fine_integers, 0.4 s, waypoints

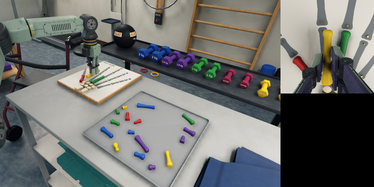R 769 217 67, 0 0 -100, 15 -99 0, 13. Base. Camera 212 -480 511, 68 47 -55, 59 -80 5
76864,21737,6660,-31304,-2344,70,1313,0,0,0

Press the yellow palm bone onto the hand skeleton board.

76863,22313,6271,-31201,-3594,7,6,-17,-13,1
